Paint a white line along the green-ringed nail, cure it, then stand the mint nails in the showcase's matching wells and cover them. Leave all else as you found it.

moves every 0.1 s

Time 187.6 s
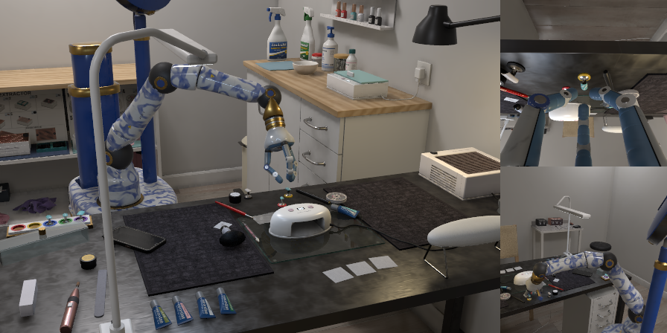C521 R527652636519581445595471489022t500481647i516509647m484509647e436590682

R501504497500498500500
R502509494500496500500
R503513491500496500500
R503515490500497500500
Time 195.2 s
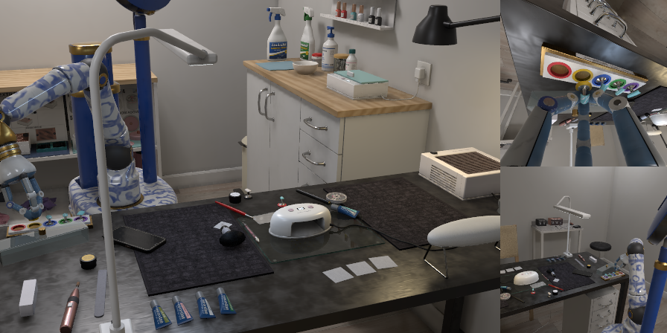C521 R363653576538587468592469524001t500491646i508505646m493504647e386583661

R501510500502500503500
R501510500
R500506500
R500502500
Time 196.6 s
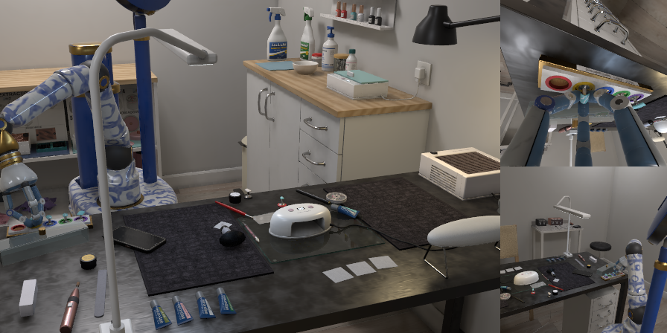C521 R363658576536588469592471524008t500487646i510506646m490505646e387584659

Ri506504501m493504501
Rt500495501
Rt500496501i502501500m498501500
Rt500496502
Rt500495502
hold
Rt500495502
Rt500492502i502501500m498501500
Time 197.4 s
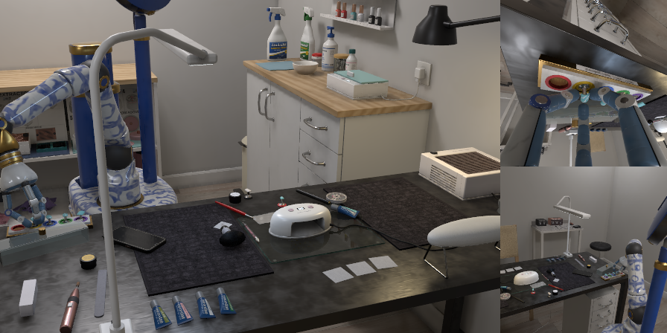C521 R363658576536588469592471524018t500484646i515509646m485509646e387584660

R500498499t500491502
R500495499
R501493499t500492502
R501489499t500499500
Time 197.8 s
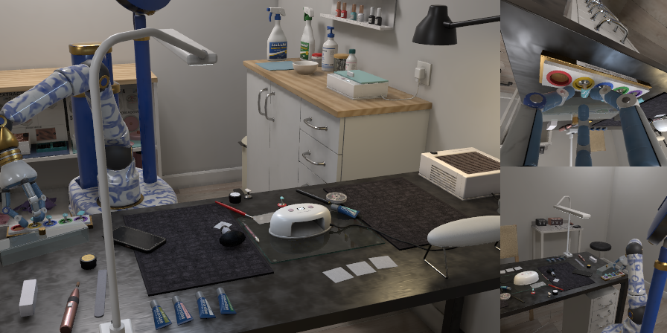C521 R363655576536588469592471524027t500475648i517510646m483510646e387584660

R500482499t500504499
R502476501t500505499i499500500m501500500
R515476506499502499500t500504499i497498499m503498499
R529480510499503499500t500503498i495497498m505498498
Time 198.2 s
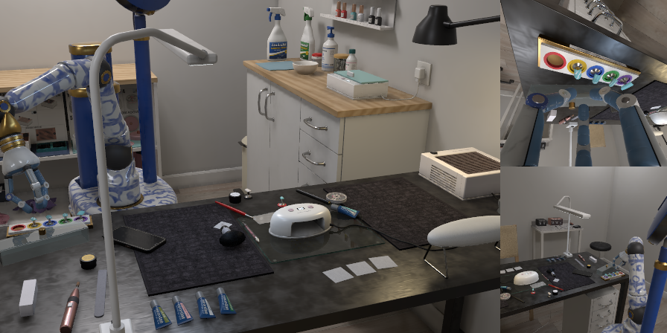C521 R367646577536588468593470523022t500480646i516509646m484509646e388582664

R541488513499504500500t500501500i499499500m501500500
R547496515499505500500t500503499i498499499m502499499
R551499516499505500500
R551500517499505500500t500500501i502501501m498501501
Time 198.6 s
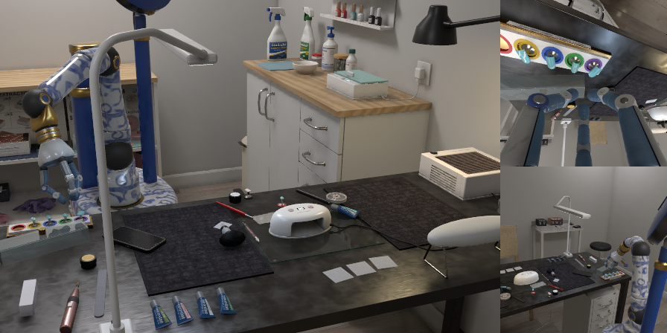C521 R388644583533587464594471516016t500482645i513508645m487508645e391576680

R551500516499505500500t500499501
R551500516499505500500
R551500516499505500500
R550500516499505500500
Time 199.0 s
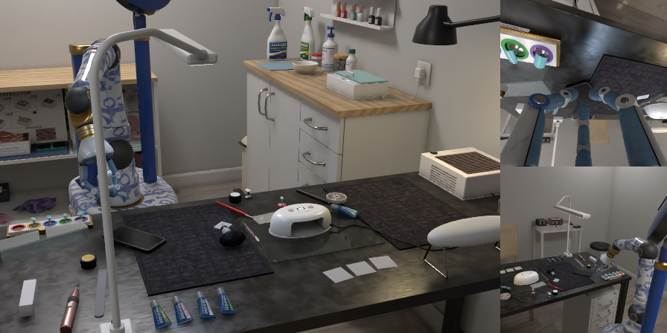C521 R410645590530586459595472509021t500481647i516509646m484509646e389574693

R550500516499505500500
R551500516499505499500
R551500517499505499500
R551500516499505500500
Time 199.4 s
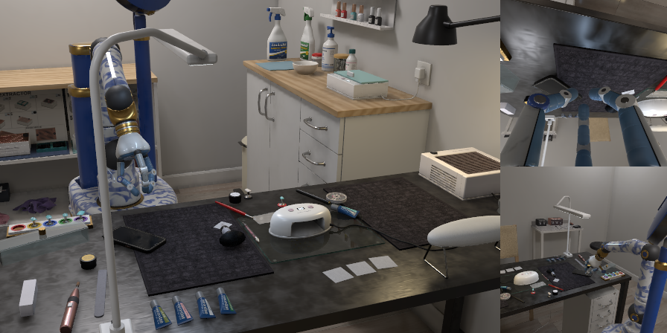C521 R432645596526585455596472503021t500481647i516509646m484509646e388573698

R551500516499506500500
R551500516499506499500
R551501516499505499500
R551501516499505500500
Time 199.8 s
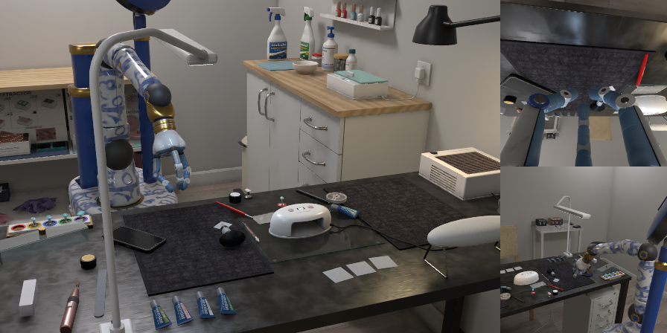C521 R454645602522585452596472495021t500481647i516509646m484509646e392573697

R551501516499505500500
R551500516498505499500
R551500516498505499500
R551501516499505500500
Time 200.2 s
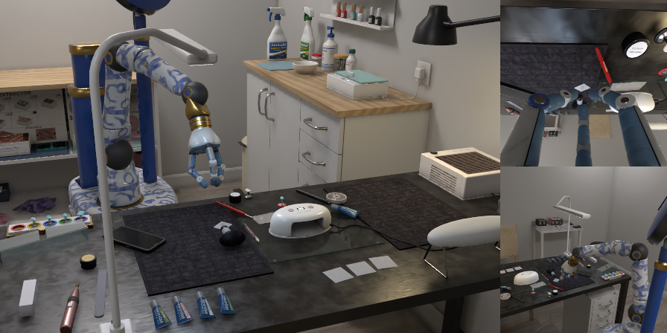C521 R473645608519583448595472489021t500481647i516509646m484509646e401575691

R550501516499505500500
R550501516498505499500
R551501516498505499500
R551501515498506500500
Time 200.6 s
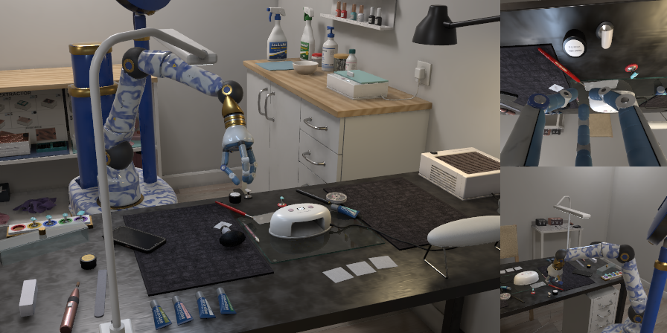C521 R498645615514582445594471481021t500481647i516509646m484509646e415579686

R551501516498505500500
R549502516498505500500
R543508512498504499500
R535515509499503499500
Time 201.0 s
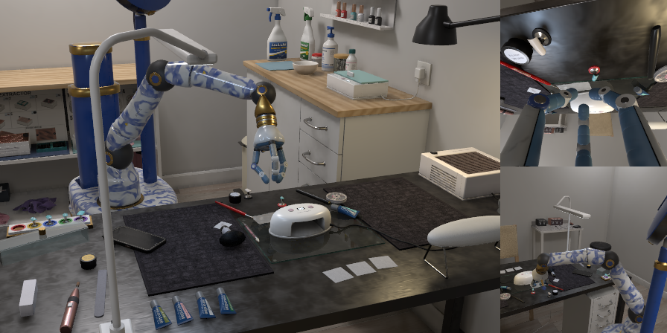C521 R518647621510581443592471474021t500481647i516509646m484509646e433588683

R520517504
R508515501
R501508500
R500502500499500500500
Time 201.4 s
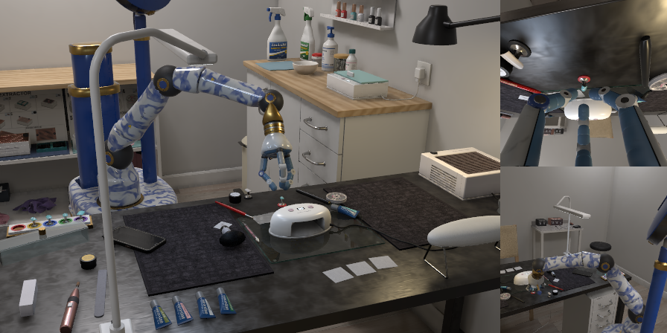C521 R521653621509581442592471474021t500481647i516509646m484509646e439592682

hold
hold
R499500499
hold
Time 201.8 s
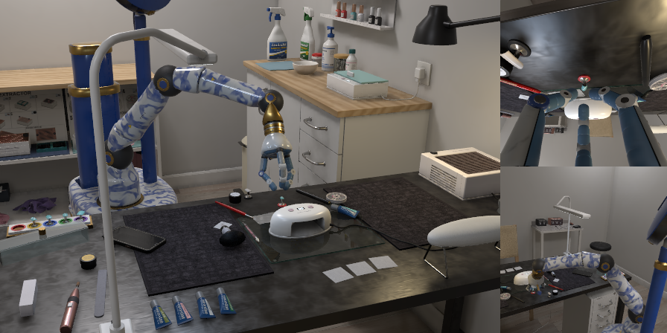C521 R521653621509581442592471474021t500481647i516509646m484509646e439592682

hold
hold
R500502499500501500500
R501504497500503500500
R502508493500506500500
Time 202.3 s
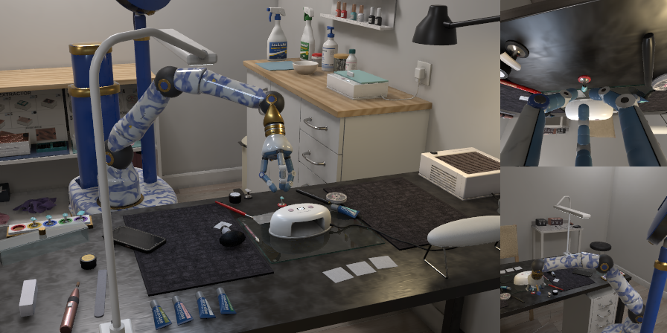C521 R521654620507581441591471471021t500481647i516509646m484509646e440593682

R501511491500507500500
R501512490500505500500
R501512491
R501511492500501500500
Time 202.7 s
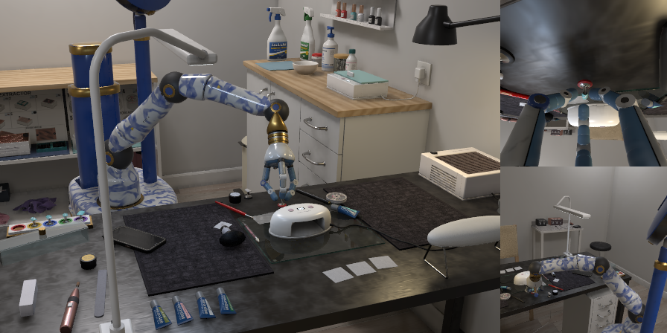C521 R522658616504581441589471465021t500481647i516509646m484509646e444597680

R500508494
hold
R500501499
R500500500
Rt500505500i496498500m504498500
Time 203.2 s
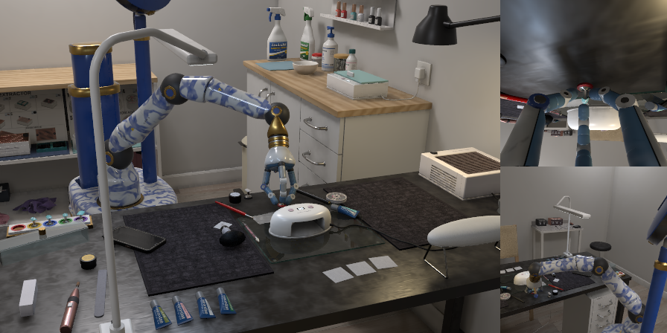C521 R522661615503581441589471465021t500481647i516509646m484509646e445598679

hold
Rt500505500i496498500m504498500
Rt500505500i496497500m504497500
Rt500505500i496497500m504497500
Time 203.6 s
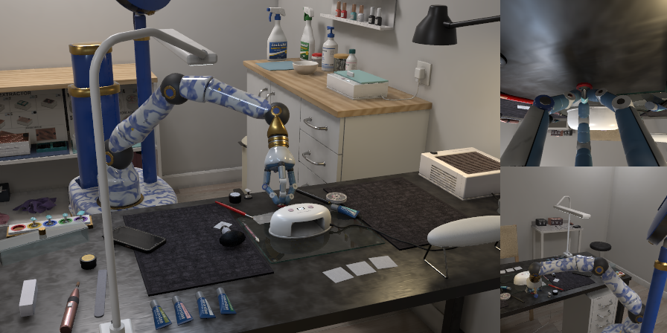C521 R522661615503581441589471465009t500488647i511506647m489507647e444597679

Rt500505500i496497500m504497500
Rt500505500i495497500m504497500
Rt500500499i499500500m504498500
Rt500499499i500500499m505498500
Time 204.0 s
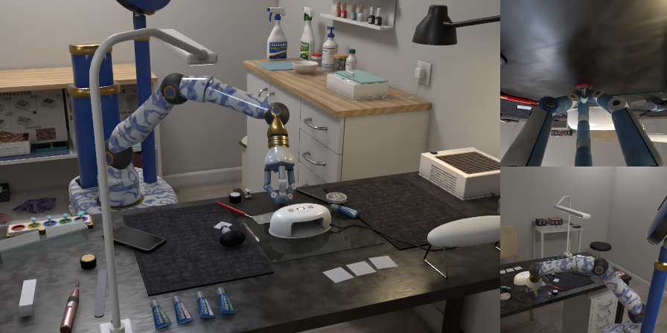C521 R522661615503581441589471465002t500491647i508505647m493504647e444597679

Rt500504498i495497497m503498498
Rt500506499i494496497m504498497
hold
R500498500
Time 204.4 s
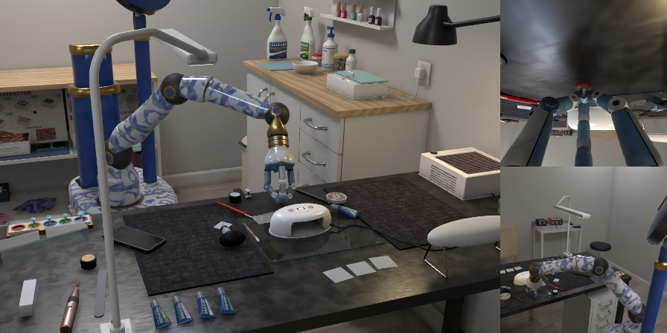C521 R522661615503581441589471465000t500493647i507504646m494504646e444597679

R500494500
R500488500
R500482500
R500482500
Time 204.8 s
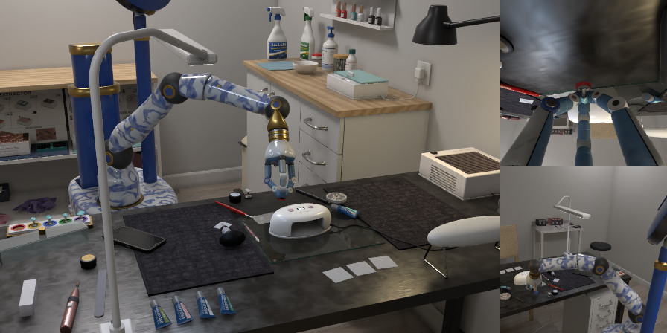C521 R522655615503581441589471465000t500493647i507504646m493504646e444597679

R500486500
R500491500
hold
hold
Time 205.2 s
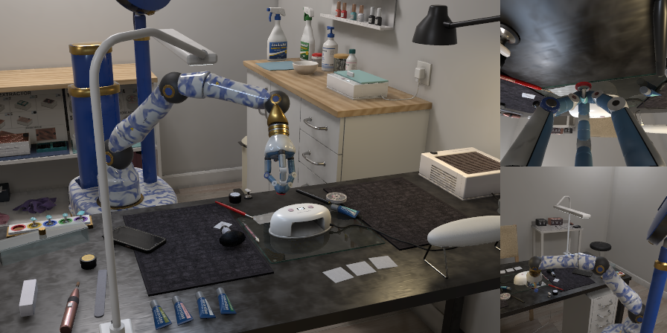C521 R522652615503581441589471465000t500493647i507504646m493504646e444597679

hold
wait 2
R499493500
R495487499500499500500
R481487495500498499500
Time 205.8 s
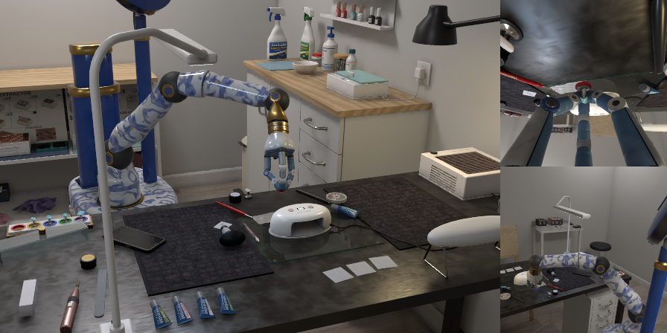C521 R521650615503581441589471465000t500493647i507504646m493504646e443596680

R465490490500496499500
R453493487501495500500
R448497487501494500500
R447498486501494500500
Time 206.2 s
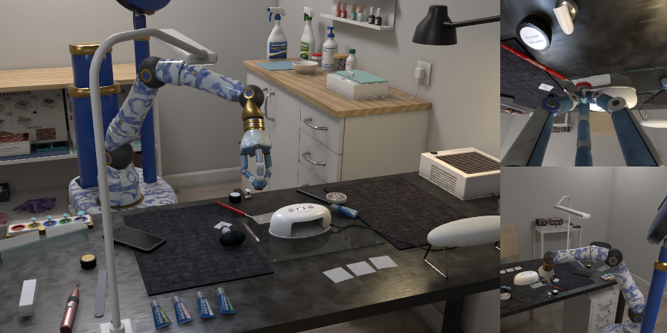C521 R503647610509581442591470472000t500493647i507504646m493504646e425584682

R446498486501494499500
R447499486501494499500
R447498486501495500500
R447498486501495500500
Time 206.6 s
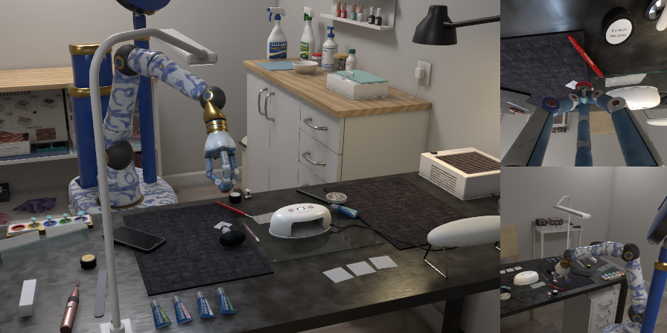C521 R480646605515581443593469481000t500493647i507504646m493504646e407576687

R447498486500494500500
R446498485500494500500
R447499486501494500500
R447499485501494500500
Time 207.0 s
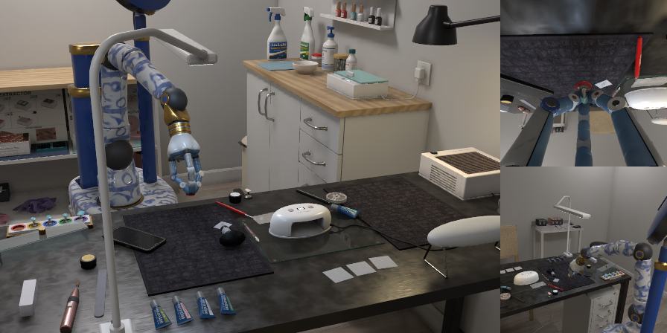C521 R457646599521581445594468489000t500493647i507504646m493504646e395574694

R447498485500494500500
R446499486500494500500
R447499486501494500500
R447499485501494500500
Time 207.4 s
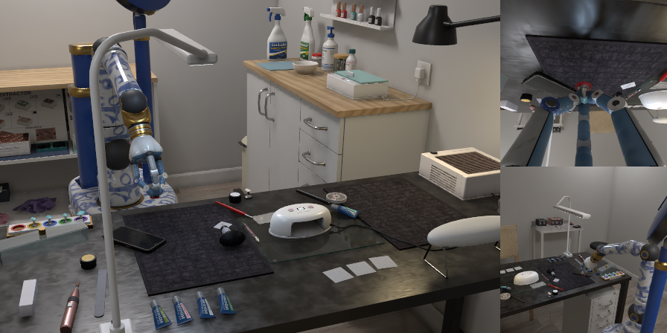C521 R434646593527581448594467498000t500493647i507504646m493504646e389573699

R447499485500494501500
R447498486500494501500
R447499485500494500500
R447500485500494500500
